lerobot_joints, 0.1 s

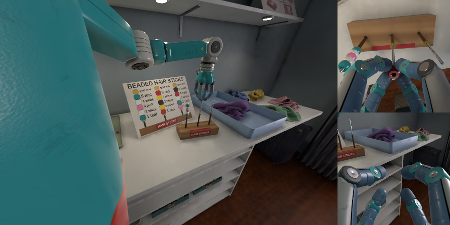R joints 4 29 -72 109 -87 -42 -124, 320 -30 147, 85 53 0, 38 -61 -70, 30, tips 0 -22 123, 22 0 123, 0 21 123, -22 0 123. L joints 50 51 -35 67 -116 96 36, 540 433 211, 0 1 -100, 93 36 0, 11, tips 0 12 124, 12 0 123, 0 -13 123, -13 0 123. Torso joints 564. Base. Head 58 28. Camera 124 77 406, 47 75 -47, 85 -53 0
{"right_j1.pos": 3.9, "right_j2.pos": 29.3, "right_j3.pos": -71.8, "right_j4.pos": 108.6, "right_j5.pos": -86.7, "right_j6.pos": -41.5, "right_j7.pos": -123.5, "right_grip.pos": 23, "right_thumb_x.pos": 0.0, "right_thumb_y.pos": -21.7, "right_thumb_z.pos": 123.1, "right_index_x.pos": 21.5, "right_index_y.pos": 0.0, "right_index_z.pos": 123.0, "right_middle_x.pos": 0.0, "right_middle_y.pos": 21.2, "right_middle_z.pos": 123.2, "right_ring_x.pos": -21.5, "right_ring_y.pos": 0.0, "right_ring_z.pos": 123.0, "left_j1.pos": 49.6, "left_j2.pos": 51.4, "left_j3.pos": -34.6, "left_j4.pos": 67.2, "left_j5.pos": -115.5, "left_j6.pos": 96.1, "left_j7.pos": 36.1, "left_grip.pos": 9, "left_thumb_x.pos": 0.0, "left_thumb_y.pos": 11.8, "left_thumb_z.pos": 123.6, "left_index_x.pos": 11.9, "left_index_y.pos": 0.0, "left_index_z.pos": 123.4, "left_middle_x.pos": 0.0, "left_middle_y.pos": -12.9, "left_middle_z.pos": 123.4, "left_ring_x.pos": -13.3, "left_ring_y.pos": 0.0, "left_ring_z.pos": 123.2, "t1.pos": 563.9, "forward.pos": 0.0, "left.pos": 0.0, "turn_left.pos": 0.0, "pan.pos": 58.1, "tilt.pos": 28.0}

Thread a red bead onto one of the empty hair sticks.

{"right_j1.pos": 3.9, "right_j2.pos": 29.3, "right_j3.pos": -71.8, "right_j4.pos": 108.6, "right_j5.pos": -86.7, "right_j6.pos": -41.5, "right_j7.pos": -123.5, "right_grip.pos": 23, "right_thumb_x.pos": 0.0, "right_thumb_y.pos": -21.8, "right_thumb_z.pos": 122.8, "right_index_x.pos": 21.3, "right_index_y.pos": 0.0, "right_index_z.pos": 123.2, "right_middle_x.pos": 0.0, "right_middle_y.pos": 21.5, "right_middle_z.pos": 123.3, "right_ring_x.pos": -21.3, "right_ring_y.pos": 0.0, "right_ring_z.pos": 123.2, "left_j1.pos": 49.1, "left_j2.pos": 51.1, "left_j3.pos": -34.9, "left_j4.pos": 66.8, "left_j5.pos": -115.8, "left_j6.pos": 95.2, "left_j7.pos": 35.9, "left_grip.pos": 0, "left_thumb_x.pos": 0.0, "left_thumb_y.pos": 6.2, "left_thumb_z.pos": 120.8, "left_index_x.pos": 4.8, "left_index_y.pos": -1.0, "left_index_z.pos": 120.3, "left_middle_x.pos": -1.0, "left_middle_y.pos": -4.1, "left_middle_z.pos": 119.0, "left_ring_x.pos": -6.4, "left_ring_y.pos": -1.0, "left_ring_z.pos": 120.2, "t1.pos": 563.9, "forward.pos": 0.1, "left.pos": 0.0, "turn_left.pos": 0.0, "pan.pos": 58.1, "tilt.pos": 28.0}
